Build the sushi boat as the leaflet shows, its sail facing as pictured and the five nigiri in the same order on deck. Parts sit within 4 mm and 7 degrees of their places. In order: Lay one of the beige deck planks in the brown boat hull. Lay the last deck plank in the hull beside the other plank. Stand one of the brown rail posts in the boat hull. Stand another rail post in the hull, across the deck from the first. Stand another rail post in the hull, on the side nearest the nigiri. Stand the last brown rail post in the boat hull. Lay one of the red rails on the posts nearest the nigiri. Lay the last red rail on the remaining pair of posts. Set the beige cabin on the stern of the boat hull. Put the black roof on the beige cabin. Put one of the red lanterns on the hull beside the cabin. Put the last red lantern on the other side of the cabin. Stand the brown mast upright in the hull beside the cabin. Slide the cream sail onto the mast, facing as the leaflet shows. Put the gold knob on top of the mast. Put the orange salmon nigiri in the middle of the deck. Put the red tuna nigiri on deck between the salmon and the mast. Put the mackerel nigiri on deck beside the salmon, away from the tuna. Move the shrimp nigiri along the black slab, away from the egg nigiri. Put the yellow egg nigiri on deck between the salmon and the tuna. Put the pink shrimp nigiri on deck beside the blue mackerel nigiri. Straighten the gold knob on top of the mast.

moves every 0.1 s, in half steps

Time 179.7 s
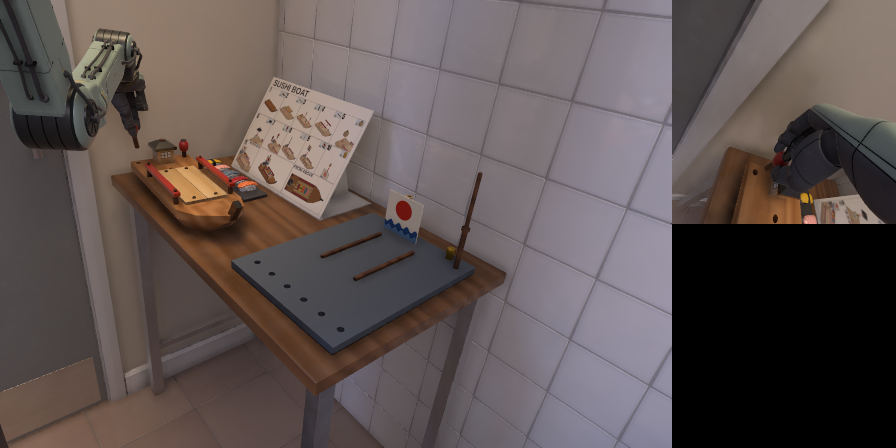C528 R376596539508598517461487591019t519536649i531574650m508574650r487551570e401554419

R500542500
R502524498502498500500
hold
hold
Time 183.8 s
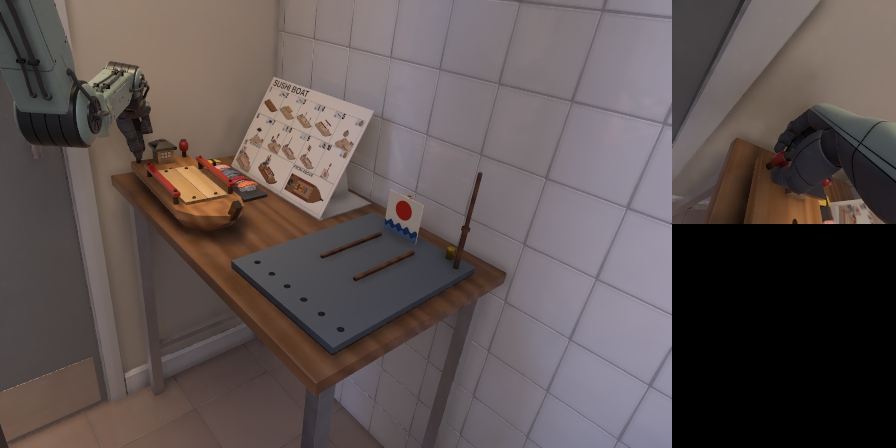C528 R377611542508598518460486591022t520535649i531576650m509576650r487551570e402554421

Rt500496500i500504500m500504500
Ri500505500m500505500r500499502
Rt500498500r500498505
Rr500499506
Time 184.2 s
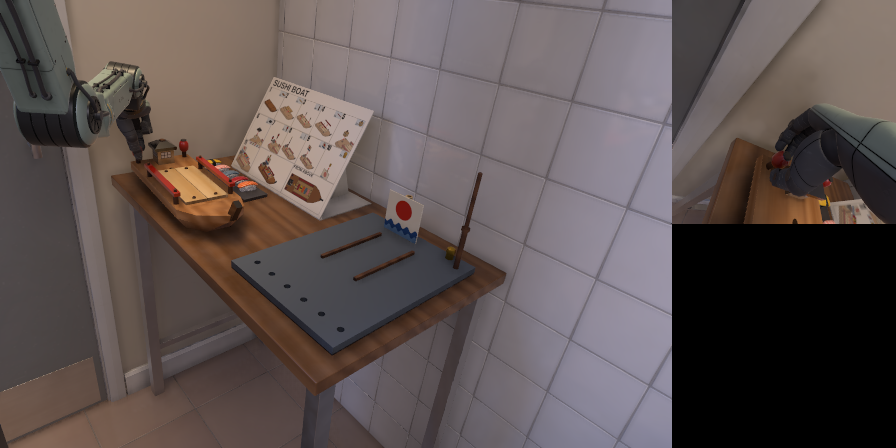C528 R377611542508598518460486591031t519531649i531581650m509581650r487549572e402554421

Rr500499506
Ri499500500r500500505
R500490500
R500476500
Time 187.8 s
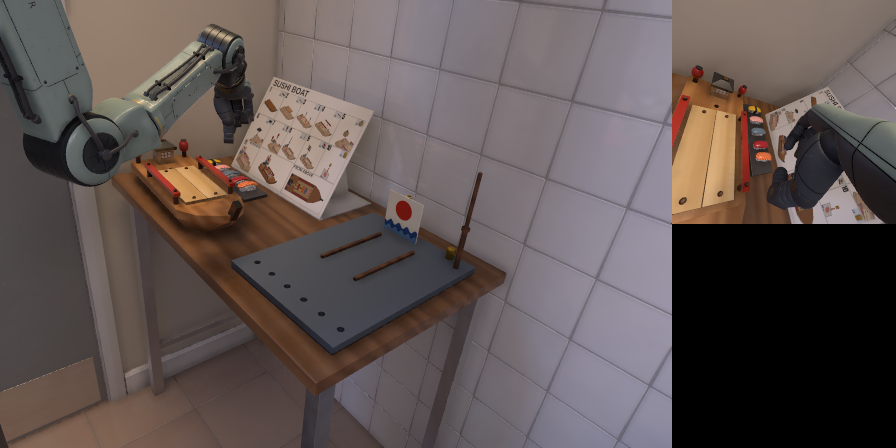C528 R450586512508599510493490599018t522528629i523578631m508552590r487549579e417559403

R598478463496514500500t500506500i500498500
R598478463496514500500t500502500
R596478461498512502500t500502499
R596478461498512502500t500503500
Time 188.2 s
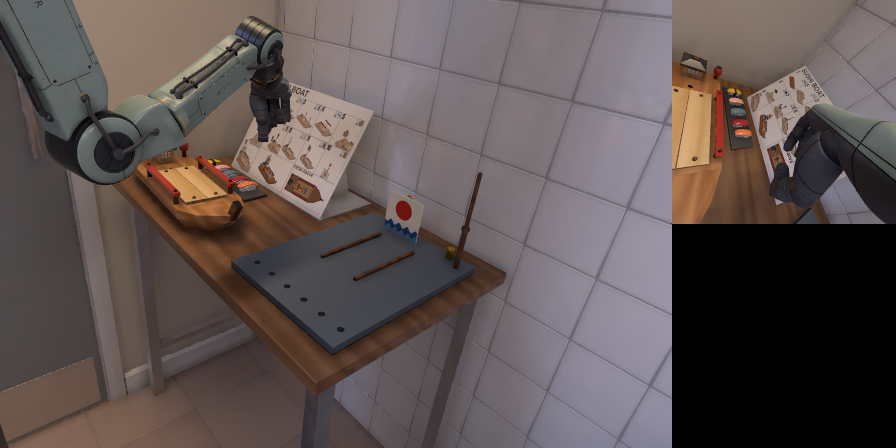C528 R472581503507599508504492600012t522534629i523577631m508552590r487549579e424558404

R598476461498514500500t500501499i500497499m500500499
R598478461496514500500t500501500i500499500m501500500
R598478461496514502500i500499500m501500500
R596478461498514502500t500501500i500501500m500500501
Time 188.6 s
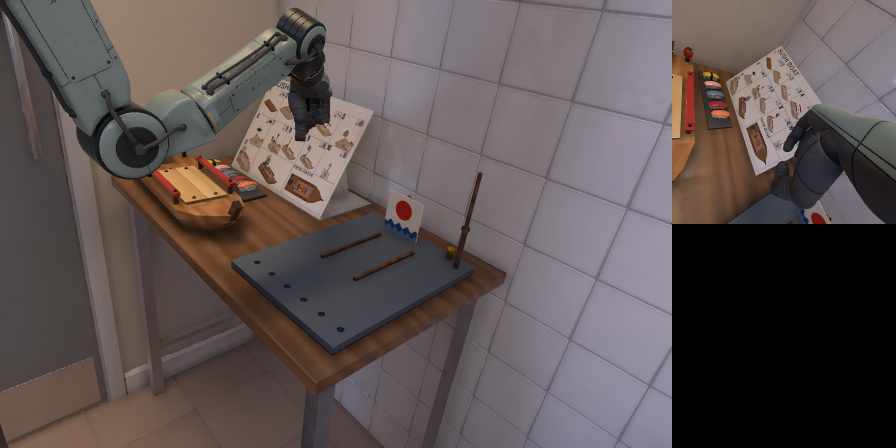C528 R494576494506600505514494599009t522536628i524575631m508552589r487549579e433555407

R596478461498514500500t500501500
R598478461498514500500
R598476461498512502500
R596476461498512502500
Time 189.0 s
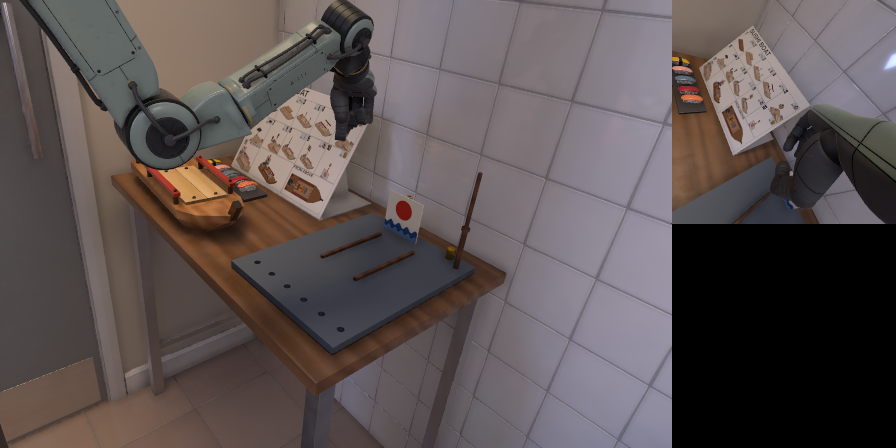C528 R515571485505600504524495597009t522536628i524576630m508552590r487549579e445551408

R596478461498514500500
R598478461498514500500
R598476461498514502500
R596476461498514502500
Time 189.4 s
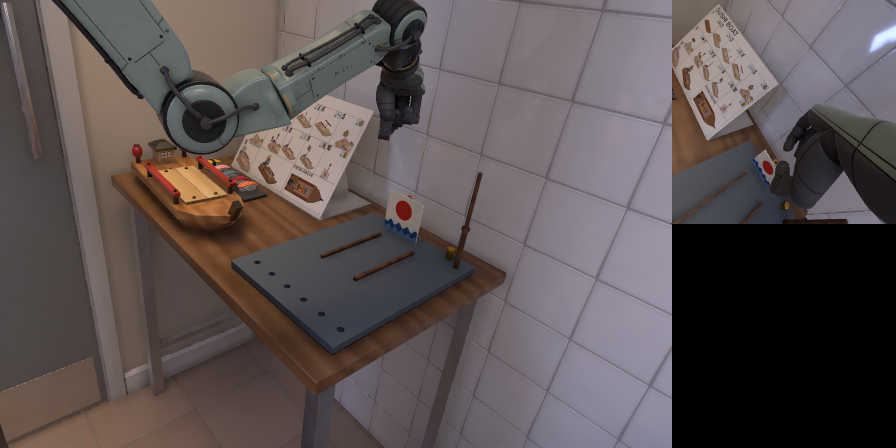C528 R537566476504600502534497594009t522536628i524576630m508552590r487549579e459543409

R596478461500514500500
R596478461500514500500
R596478461498512500500
R596478461498512500500
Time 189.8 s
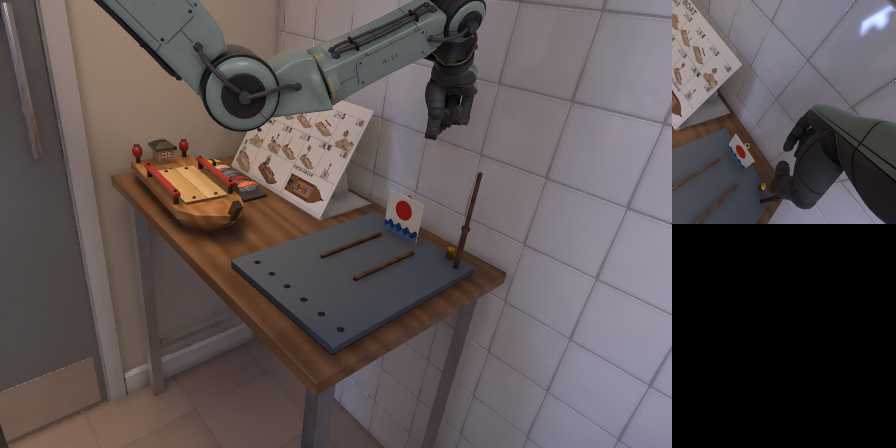C528 R559561467502600501543498590009t522536628i524576630m508552590r487549579e474533408

R598480461500514502500
R592492463500516502500
R567524472498516500500
R538554486498512500500
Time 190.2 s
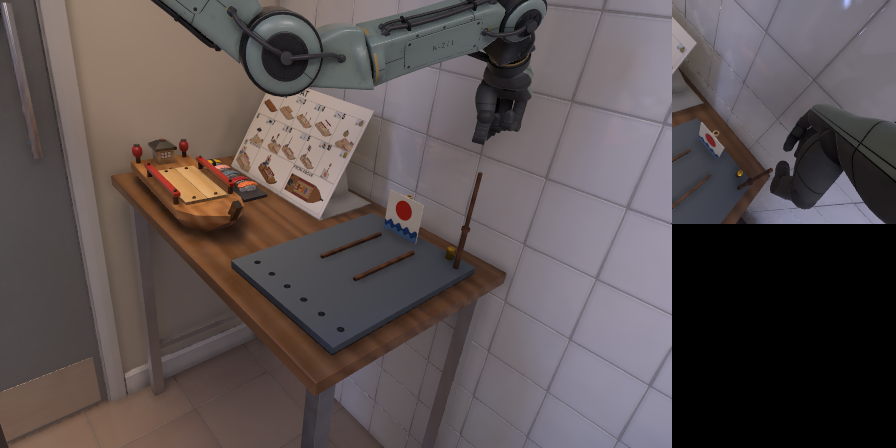C528 R578561458499600500553500585009t522536628i524576630m508552590r487549579e486520406

R514556497500508498500
R502542502
R496524502
R498508502
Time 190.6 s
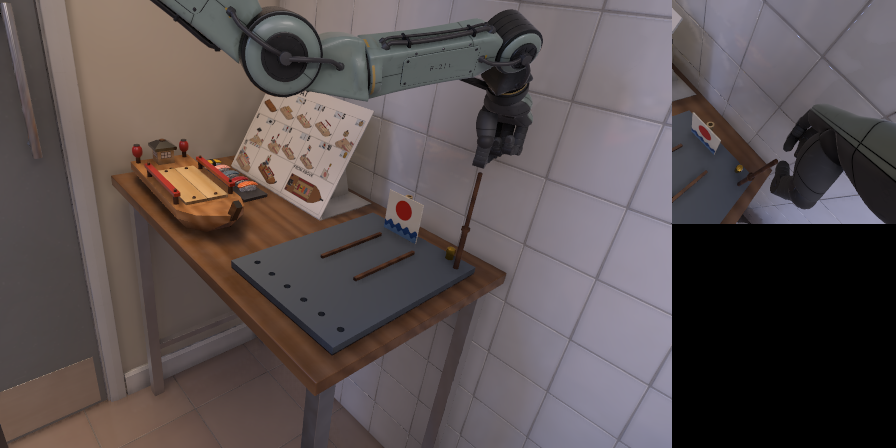C528 R580570458500600500556500583009t522536628i524576630m508552590r487549579e485521406

hold
hold
hold
R498516500
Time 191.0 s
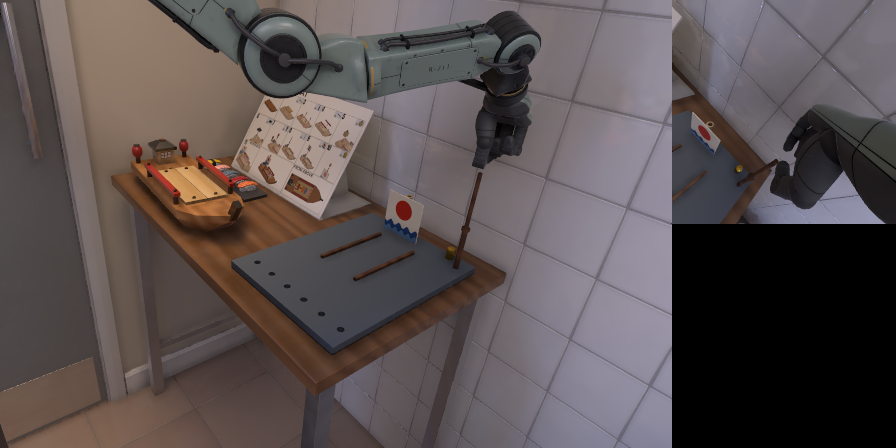C528 R580571458501600500556500583009t522536628i524576630m508552590r487549579e485521406

R498530500
R500534500
R500532500
R500528500
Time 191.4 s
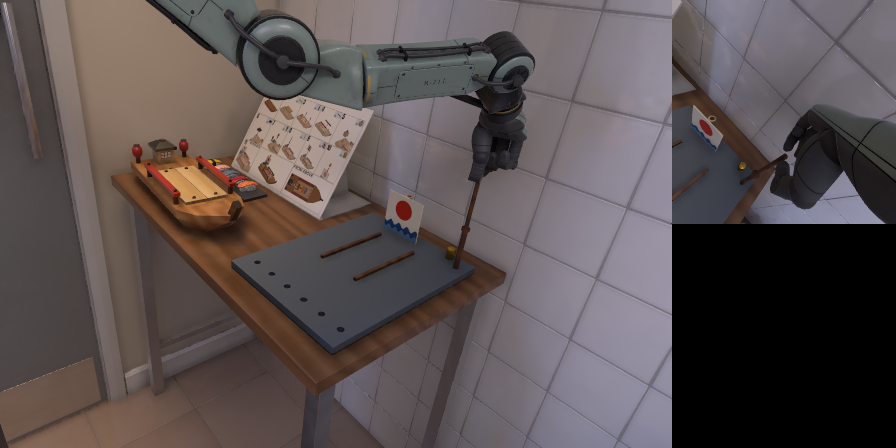C528 R580578458500600500556500583009t522536628i524576630m508552590r487549579e485522406

R498524500
R500514500
R500510500
hold
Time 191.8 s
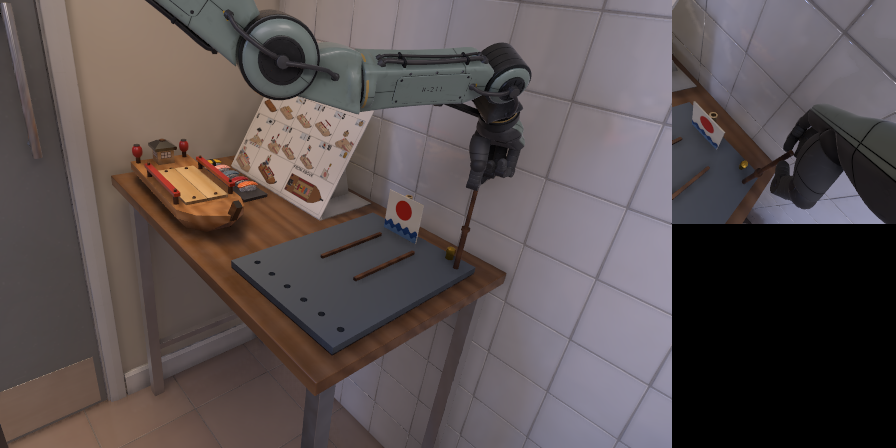C528 R580581458500600500556500583009t522536628i524576630m508552590r487549579e485522406

hold
Rt500501500i500498500
Rt500504500i500495500
hold
Rt500503500i501495500
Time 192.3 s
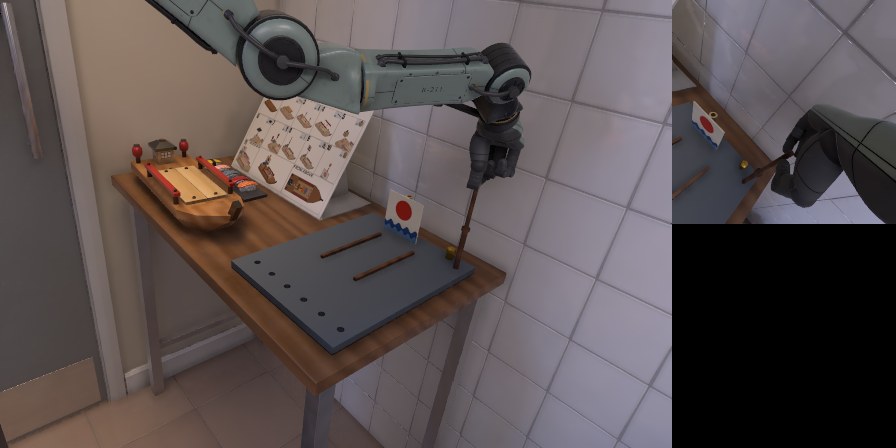C528 R580581458500600500556500583004t522540628i524572631m508552590r487549579e485522406

Ri501495500
Rt500502500i501495500
Rt500503500i500495500
Rt500504500i500495500
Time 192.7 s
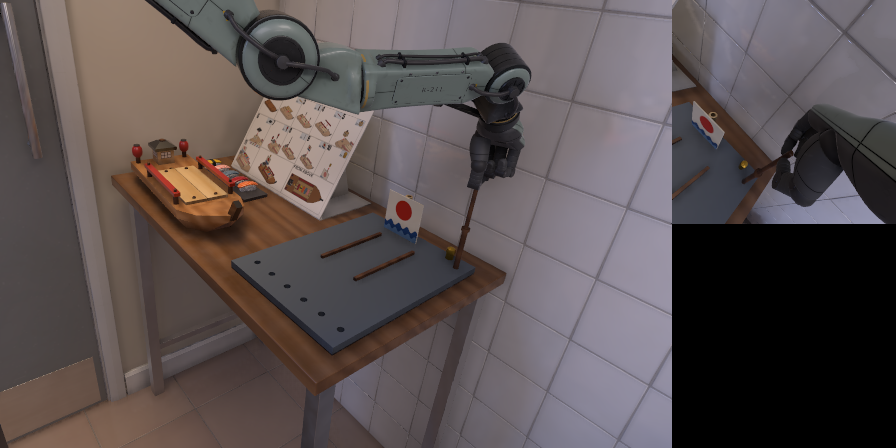C528 R580581458500600500556500583000t522542629i525567631m508552590r487549579e485522406

Rt500501499i500499499m500500499
Rt501503498i501497497m500500497r500500498
Rt501505497i501495496m500499496r500500496
Rm500500496
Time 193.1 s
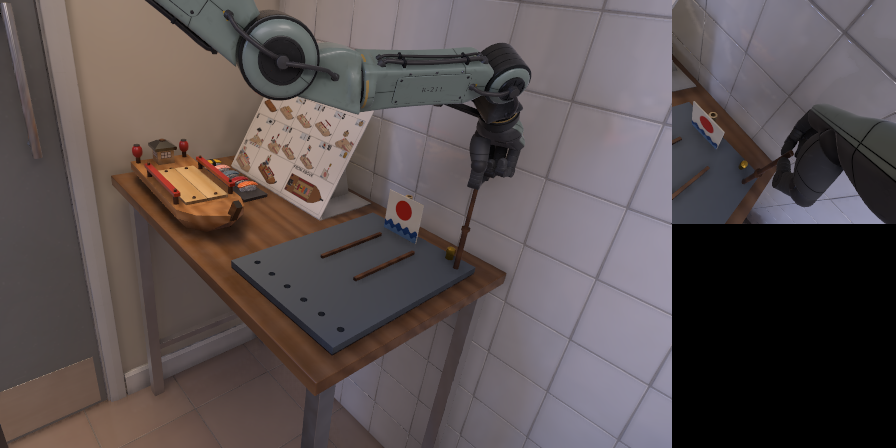C528 R580581458500600500556500583000t522542628i525566630m508552587r487549577e485522406

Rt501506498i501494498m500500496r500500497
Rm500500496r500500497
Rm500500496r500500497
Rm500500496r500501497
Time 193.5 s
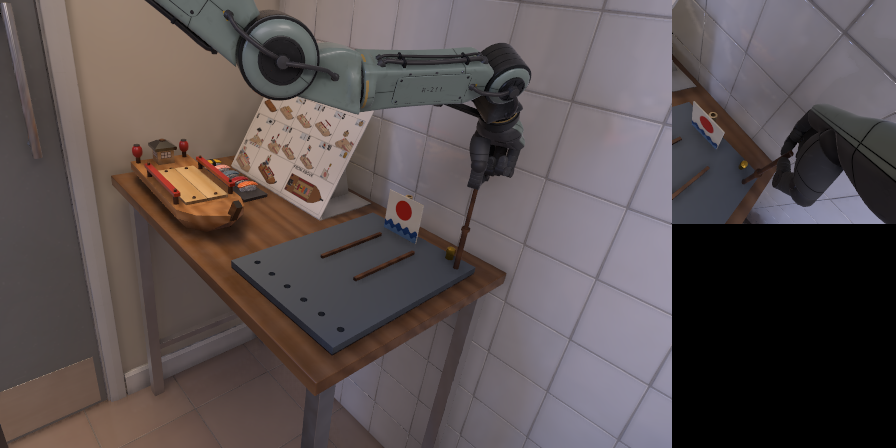C528 R580581458500600500556500583000t522542628i525565631m508552582r487549573e485522406

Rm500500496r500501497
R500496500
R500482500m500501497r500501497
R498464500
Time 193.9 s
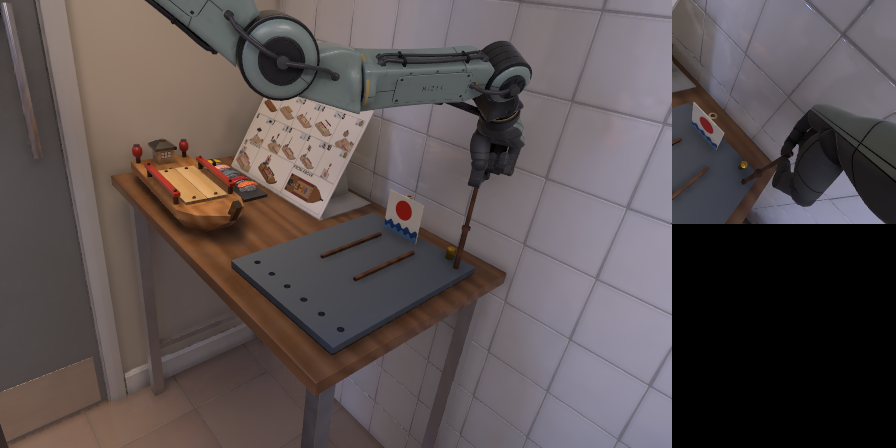C528 R580580458501600500556499583000t522542629i525565631m508553577r487550570e485522406

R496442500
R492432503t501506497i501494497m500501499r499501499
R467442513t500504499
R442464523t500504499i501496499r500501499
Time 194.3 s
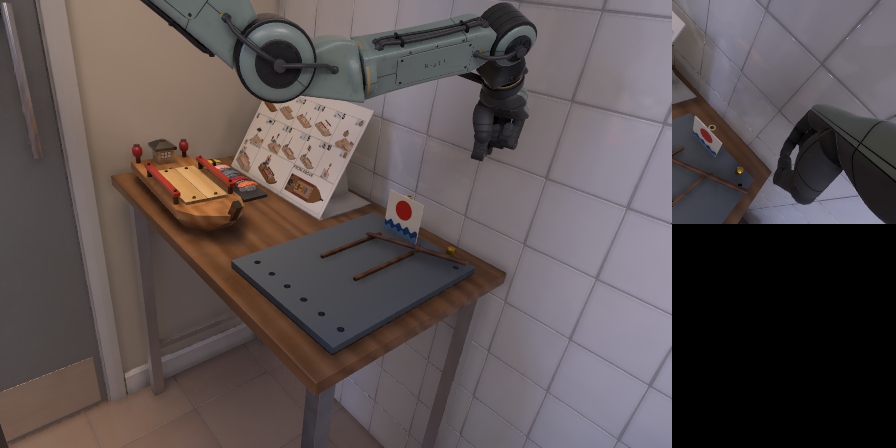C528 R577567459501600500556499583000t523546627i526561629m508554576r486552568e482524406

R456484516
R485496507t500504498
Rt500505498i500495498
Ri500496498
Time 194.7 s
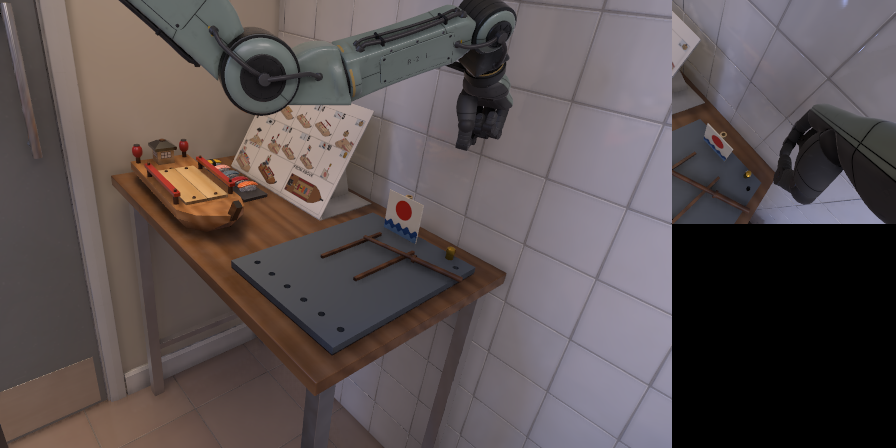C528 R571564462501600500556500583000t522547628i526561630m508554576r486552567e479528407

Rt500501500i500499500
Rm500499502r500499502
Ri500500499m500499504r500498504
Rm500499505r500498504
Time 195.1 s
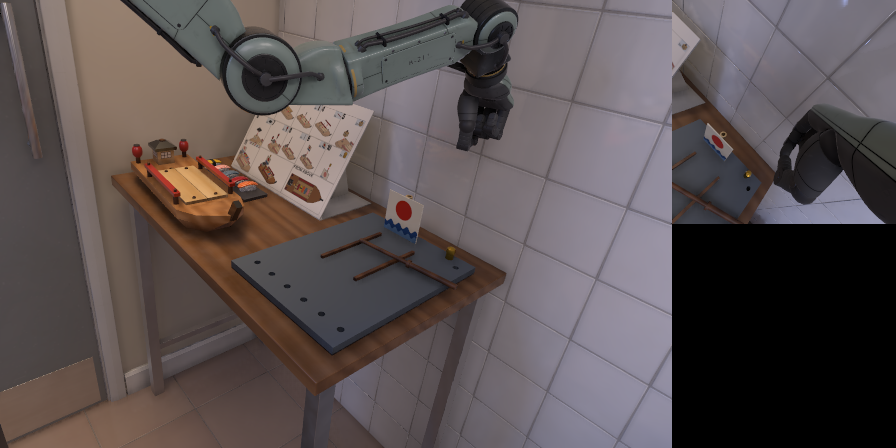C528 R571564461500600500556500583000t522546628i525562630m508553578r486551569e479528407

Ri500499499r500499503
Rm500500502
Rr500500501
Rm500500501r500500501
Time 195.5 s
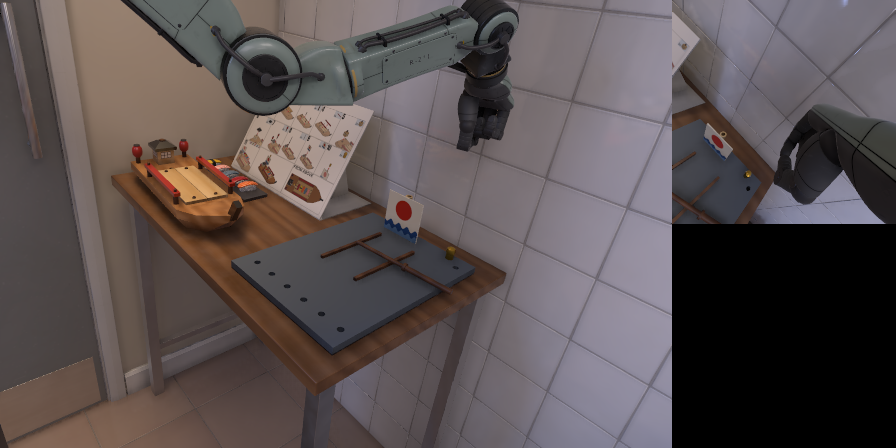C528 R571565461500600500556500583000t522546628i525562630m508553581r486550572e479528407

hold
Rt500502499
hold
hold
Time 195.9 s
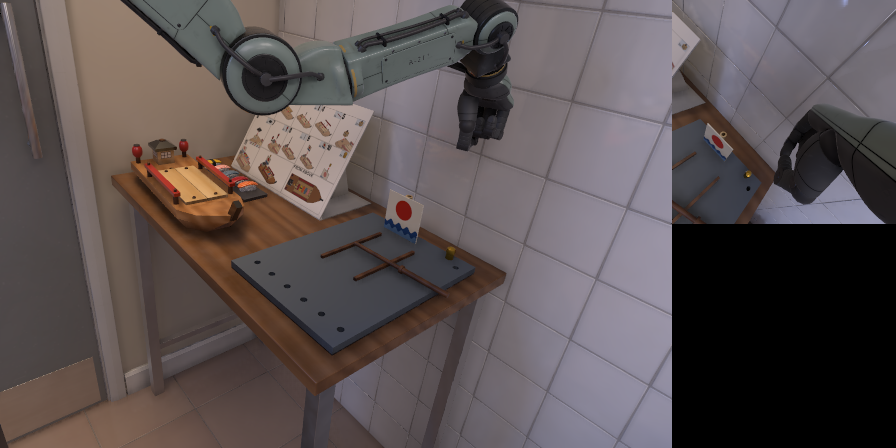C528 R571565461500600500556500583000t522547628i525562630m508553582r486550573e479528407

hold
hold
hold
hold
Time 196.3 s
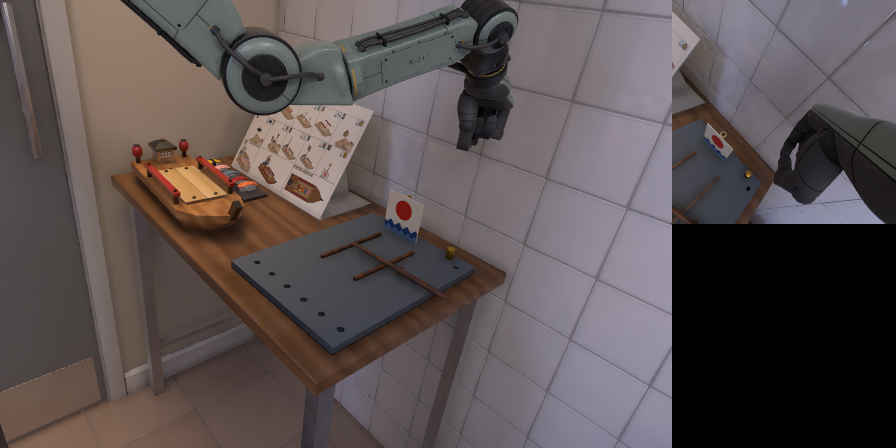C528 R571565461500600500556500583000t522547628i525562630m508553582r486550573e479528407

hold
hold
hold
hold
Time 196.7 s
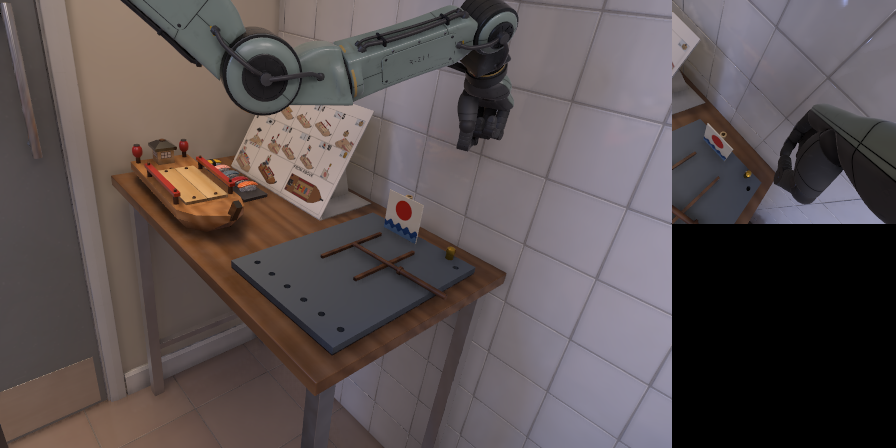C528 R571565461500600500556500583000t522547628i525562630m508553582r486550573e479528407

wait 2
Rt500501500i500499500m500500501r500500501
Rt500496500i499505500m500500503r500499503
Rt500492501i498511500m500498505r500499506
Rt500491500i498512500m500498505r500499506
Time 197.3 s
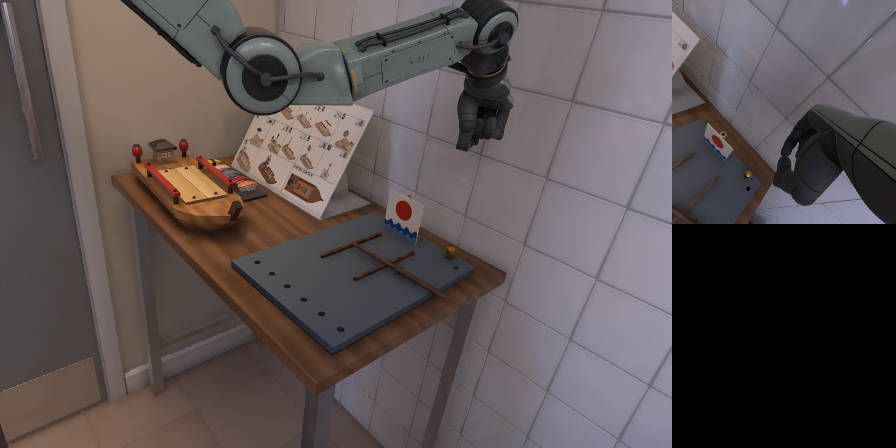C528 R571565461500600500556500583000t522543628i525568630m508552585r487549576e479528407

Rt500494500m500500503
Rt500497500m500501502r500500501
Ri500501500
Rm500501502
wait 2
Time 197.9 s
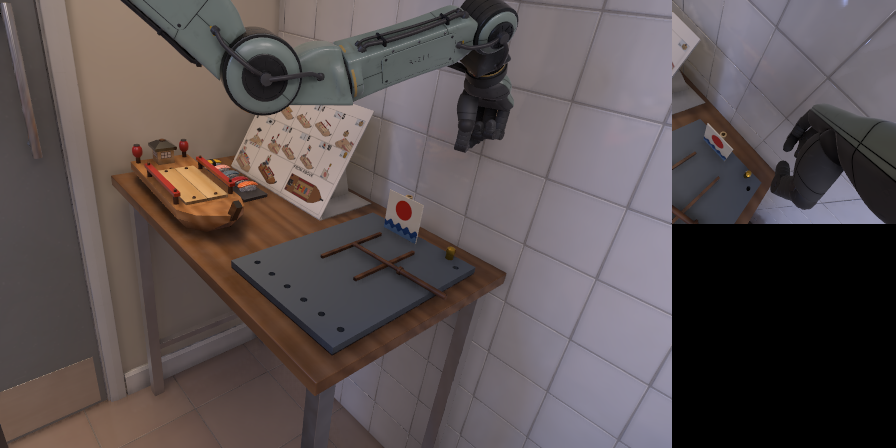C528 R571565461500600500556500583008t522537628i524576630m508552590r487549580e479528407

R492508499
R476522500498502496500
R456540502495504493500
R436558502493504491500
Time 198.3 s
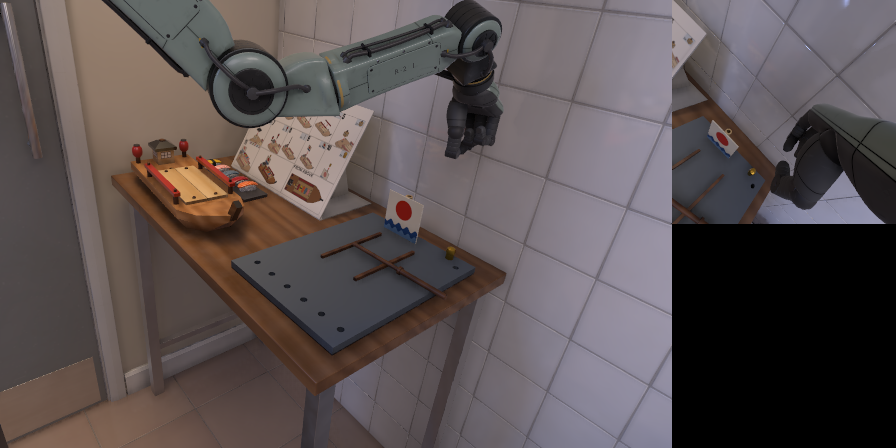C528 R566570461503600498558500582009t522537628i524576630m508552590r487549580e473534406

R423570503493504489500
R417576502491504489500
R417576502491504489500
R417576502491504489500
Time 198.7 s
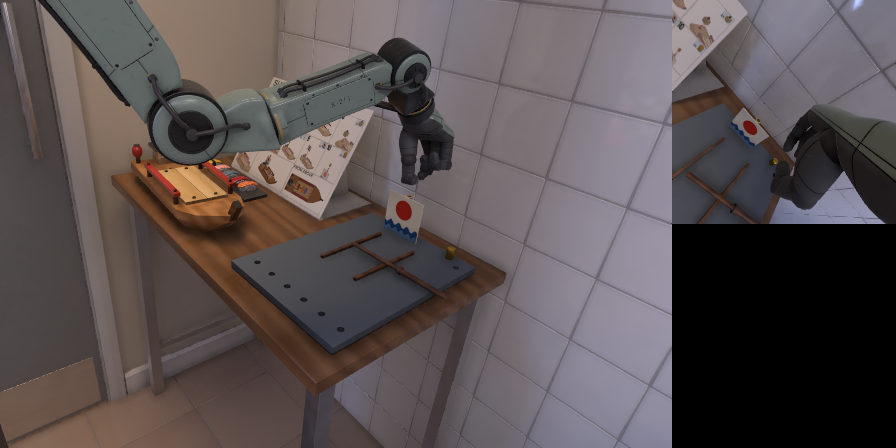C528 R549586462511599492560500580009t522537628i524576630m508552590r487549580e452549404

R419576502491504489500
R419578502491506489500
R432580501493506491500
R454584502493504491500
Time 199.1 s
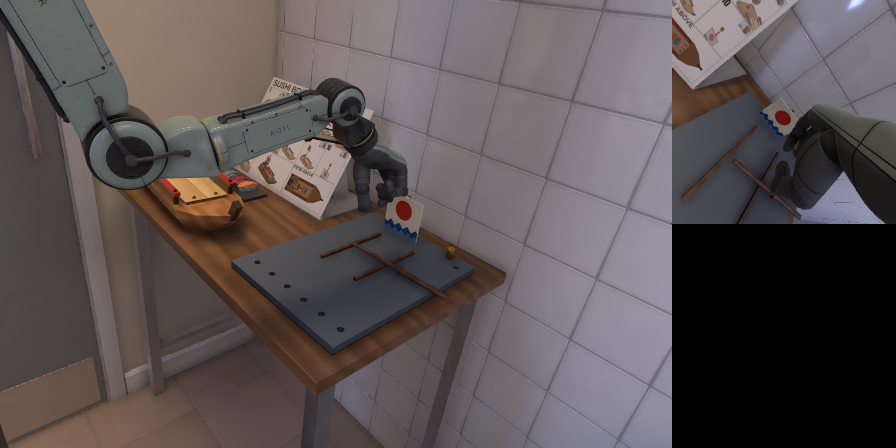C528 R532603462519597485564500577009t522537628i524576630m508552590r487549580e433557399

R478574502493502493500
R492556501496502496500
R500532502
R500514500
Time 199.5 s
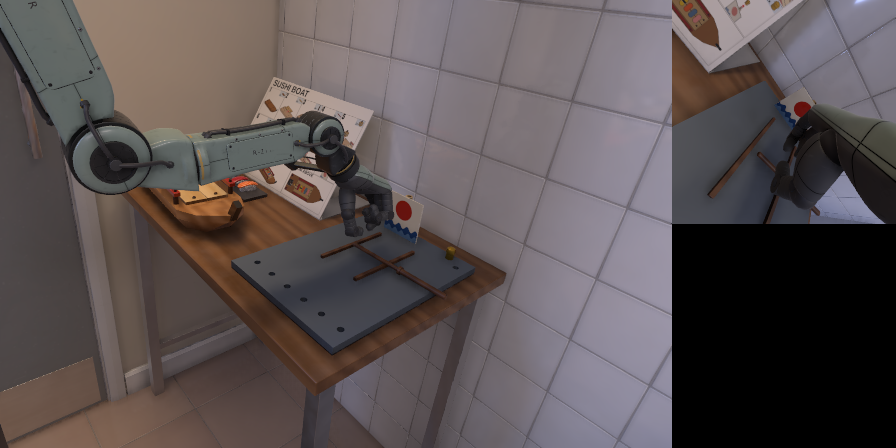C528 R529616462522596481565500576009t522537628i524576630m508552590r487549580e429558398

hold
hold
hold
hold
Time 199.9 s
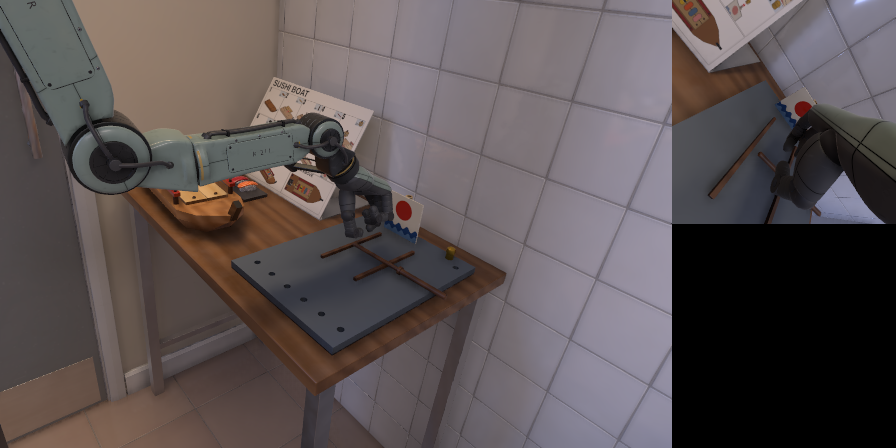C528 R529616462522596482565500576009t522537628i524576630m508552590r487549580e429558398

R500514498
R500528498
R500532498
R500532500
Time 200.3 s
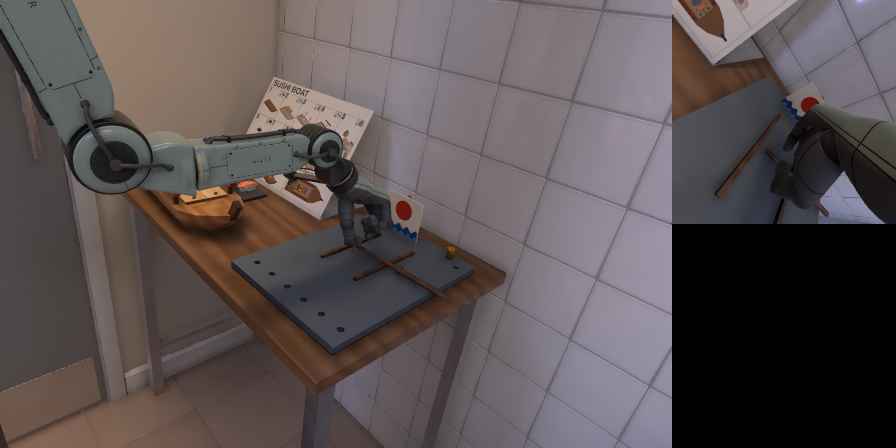C528 R529622462522596481565500576009t522537628i524576630m508552590r487549580e430558398

R500528500
R500522500
R500514500
R500508500
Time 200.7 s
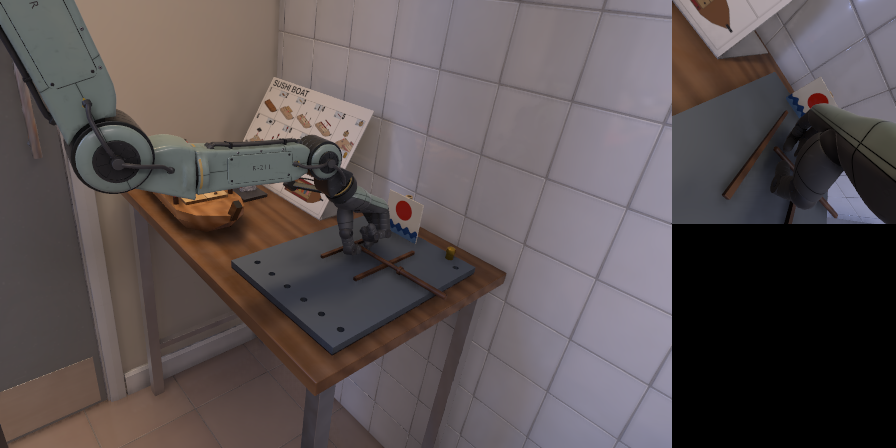C528 R529626462522596481565500576009t522537628i524576630m508552590r487549580e430558398

R500504500
hold
hold
Rt500503500i500497500
Rt500505500i500495500
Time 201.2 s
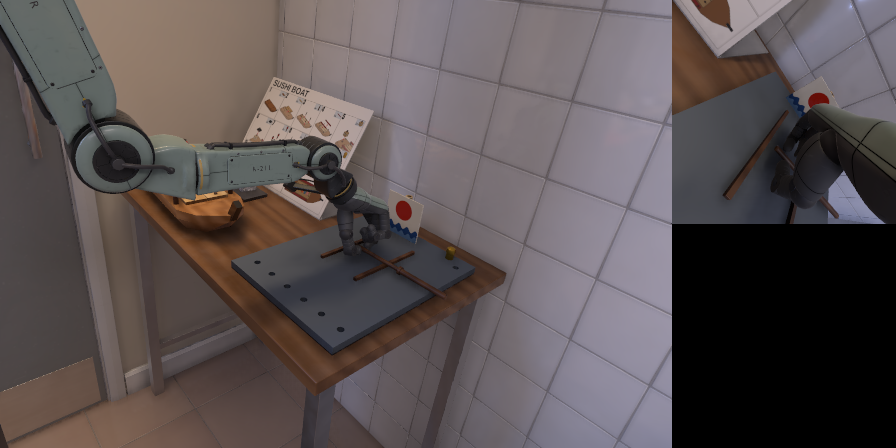C528 R529627462522596482565500576006t522538628i524574631m508552590r487549580e430558398

hold
Ri500495500
Rt500502500i500495500
Rt500502500i500495500
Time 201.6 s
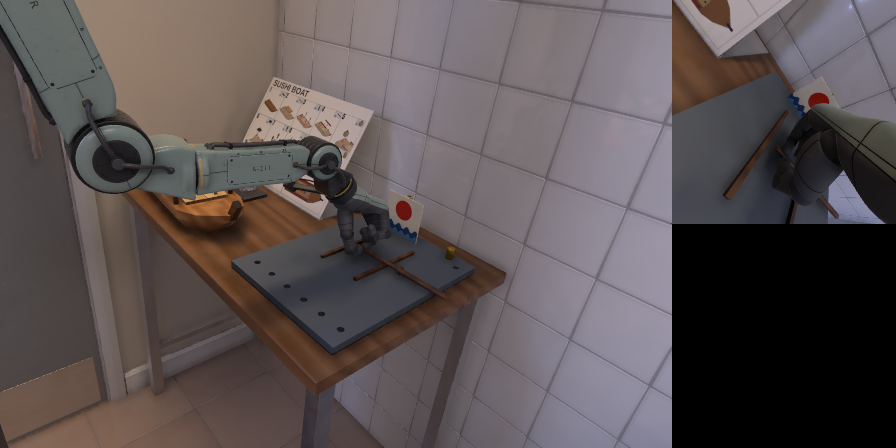C528 R529627462522596482565500576000t522542629i524568631m508552590r487549580e430558398

Rt500503500i501495500
Rt500500499i500499499
Rt501503498i501498498m500500498r500500498
Rt501505497i501496497m500499496r500500496
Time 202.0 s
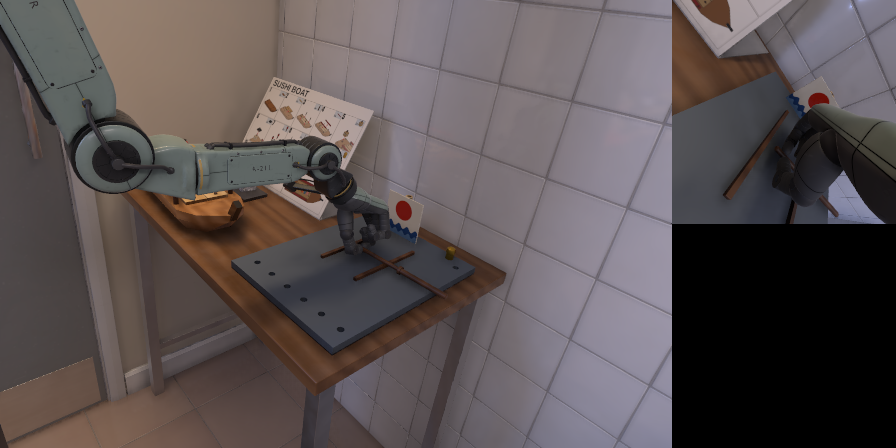C528 R529627462522596482565500576000t522543628i525567630m508552589r487549578e430558398

Ri501495497
Rt501506498i501494498m500500496r500500496
Rm500500496r500500497
Rm500500496r500500497
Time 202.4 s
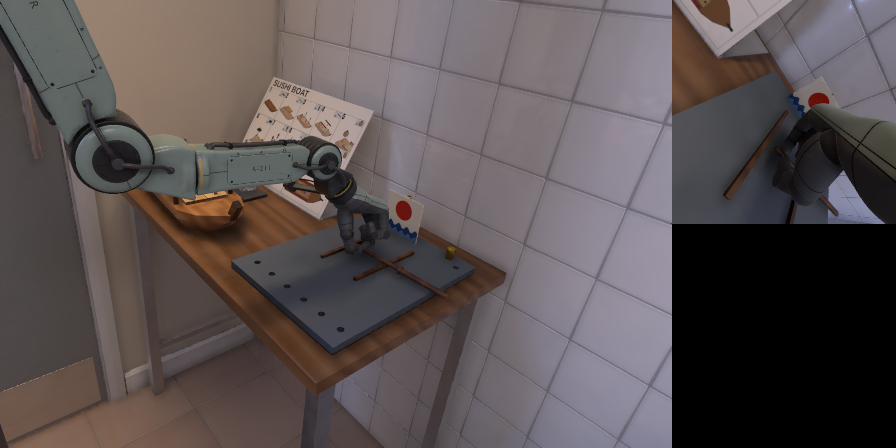C528 R529627462522596482565500576000t523543628i525566631m508552583r487549574e430558398

Ri501494497m500500496r500501497
R500498500m500500496r500501497
R498494500502500502500
R498488502503500506500m500501497r500501497
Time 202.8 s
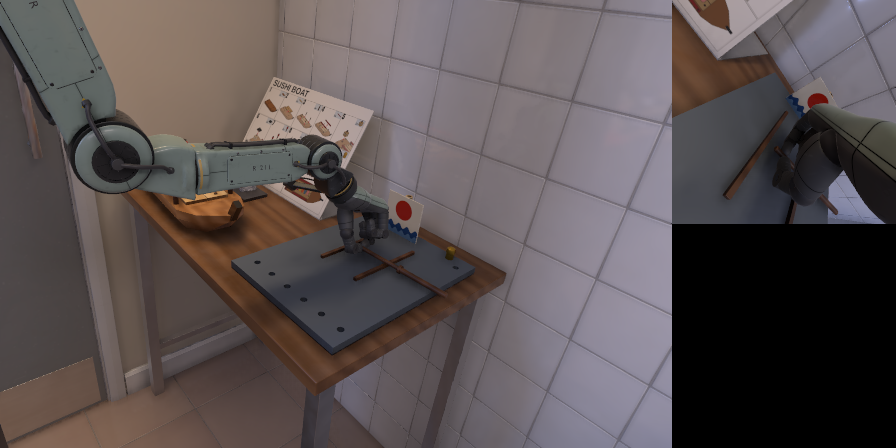C528 R529626462521596482565500576000t523543628i525566631m508552579r487550570e430558398

R498480502507500509500
R498470502511500513500
R498460502514500517500m500501498r500501499
R498450502516500520500
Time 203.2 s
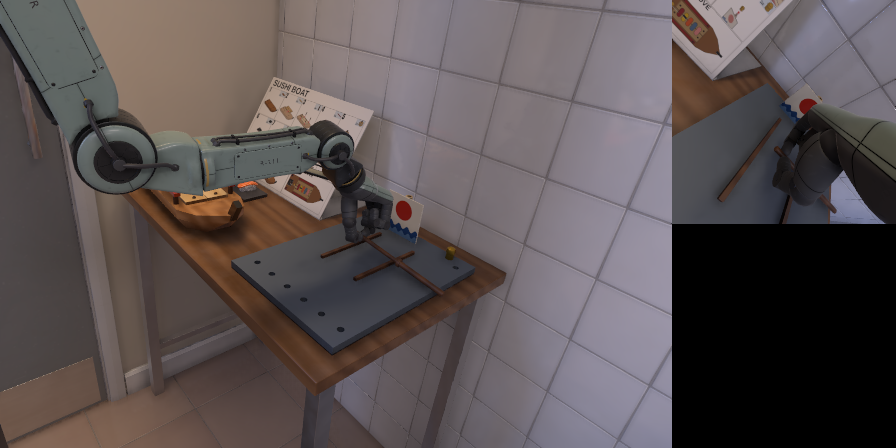C528 R528618463510599492565500576000t522543628i525566631m508554576r486551568e432557398

R498442502520500524500
R502438498521500528500
R509438495521500528500
R511444493523500528500
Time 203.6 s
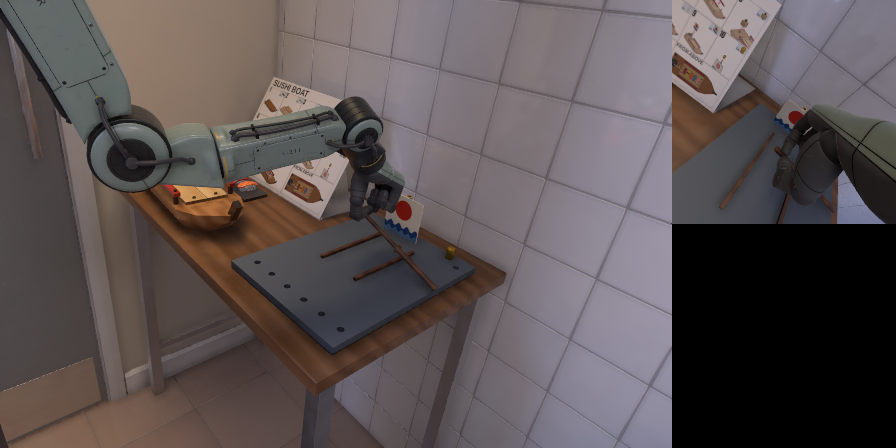C528 R527605463491599508565500576000t522543628i525566631m508554575r486551568e438556397

R513446491523500528500
R513448487521500530500
R517450486521500528500
R520454484523500528500
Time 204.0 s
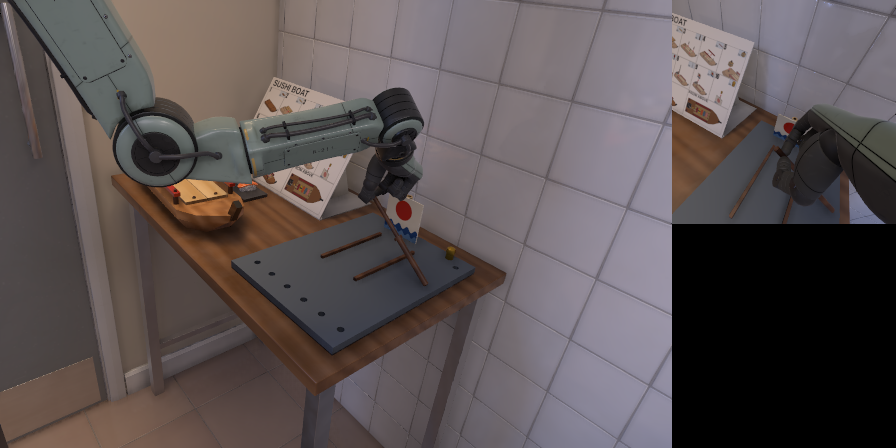C528 R530593461470592525565500576000t522543628i525566631m508554575r486551568e448552396

R522456482523500528500
R524458480521500528500
R526462480521500528500
R528464479521500528500
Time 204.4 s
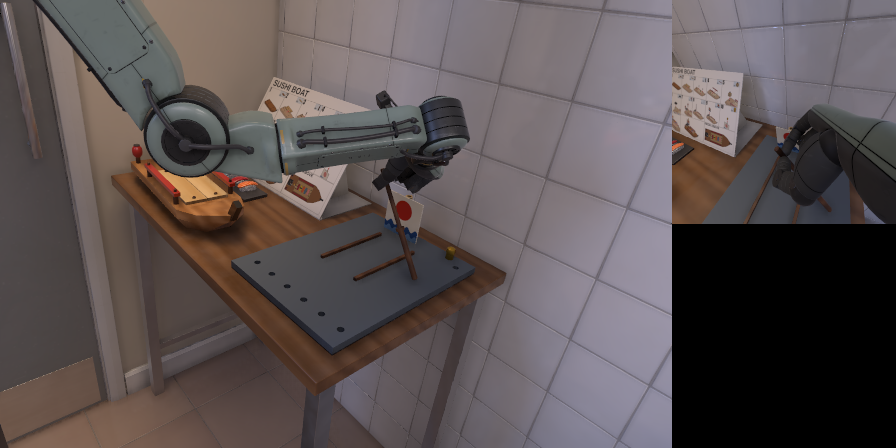C528 R534583457451578540564501577000t522543628i525566631m508554575r486551568e460546393

R528466477522500526500
R531468475522500526500
R531470473521500528500
R531472475522502526500
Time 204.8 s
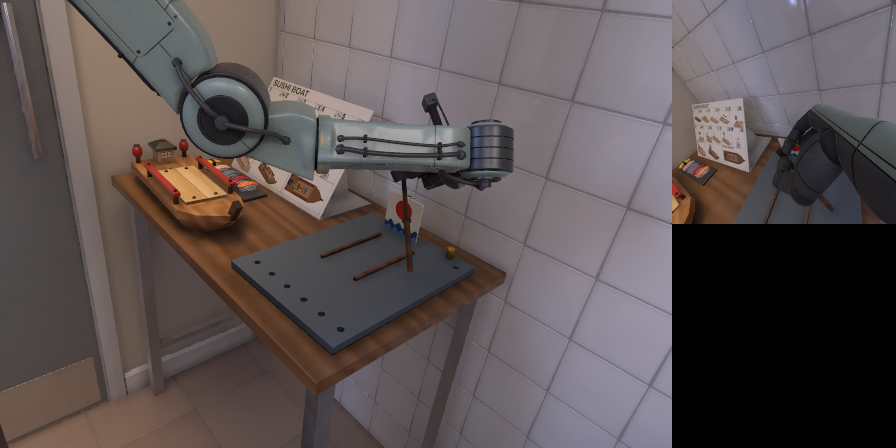C528 R540575452437558552564501577000t522543628i525566631m508554575r486551568e473537389

R528478477518502522500
R526480478516500520500
R520482484514500517500
R517486488511500513500
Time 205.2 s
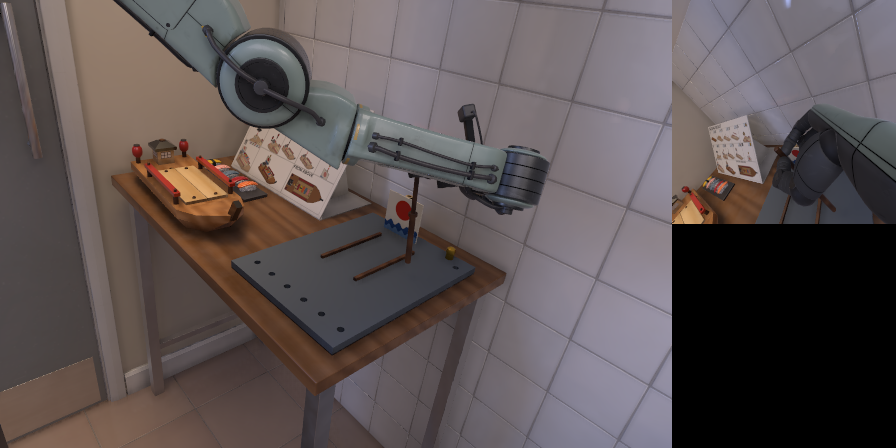C528 R545570448430541559564501576000t522543628i525566631m508554575r486551568e485526386

R513490489507500511500
R511492491505500507500
R505496494504500504500
R502496498
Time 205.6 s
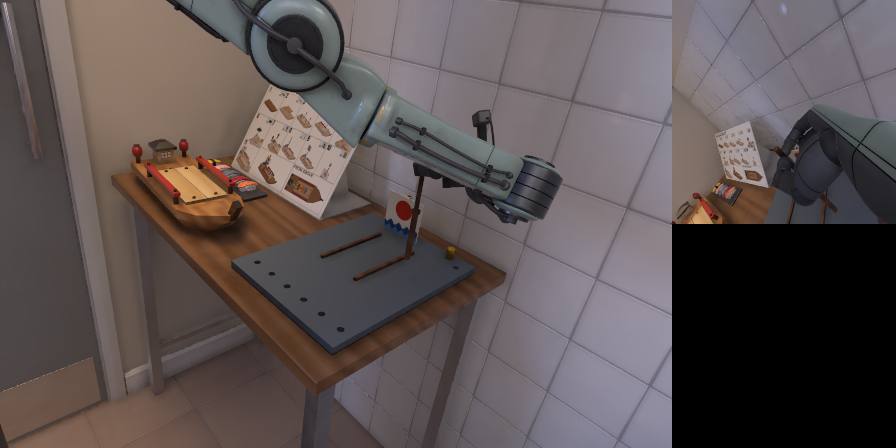C528 R547568446428534560564501576000t522543628i525566631m508554575r486551568e493515385

hold
R500500500
hold
hold
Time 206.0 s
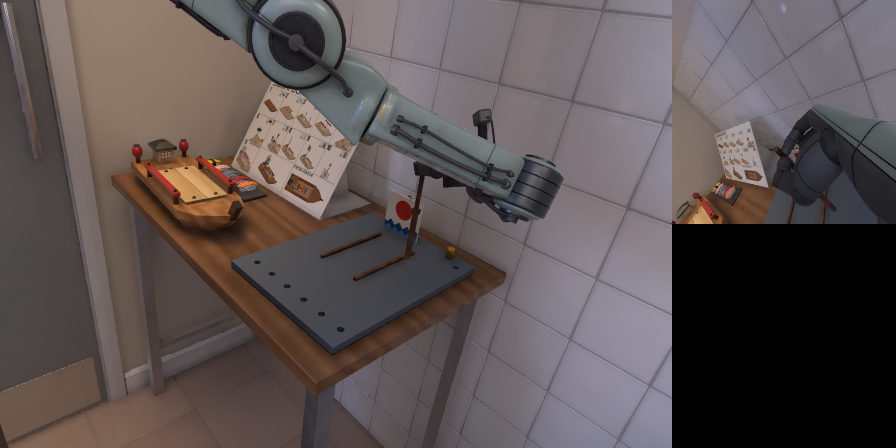C528 R547568446428535560564501577000t522543628i525566631m508554575r486551568e494514385

R495502506
R487500511
R479498512
R479496512
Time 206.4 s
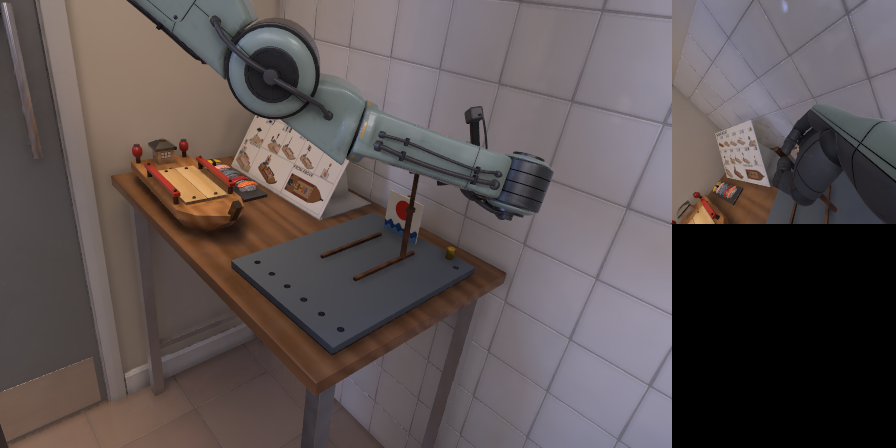C528 R544568449428535560564501577000t522543628i525566631m508554575r486551568e487523386

R479496512
R470496519502502500500
R459496526
R453494528500502502500
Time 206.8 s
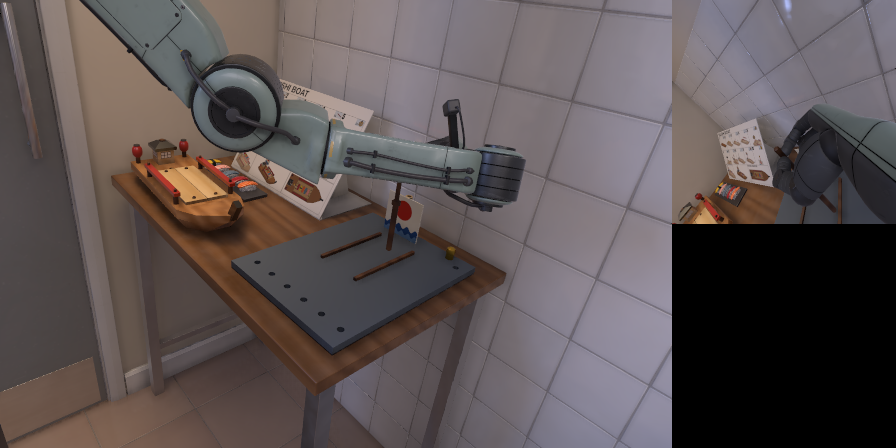C528 R537567453429535561565501576000t522543628i525566631m508554575r486551568e477534388

R447492533500502502500
R438492540
R429492545502502500500
R425490549500504500500
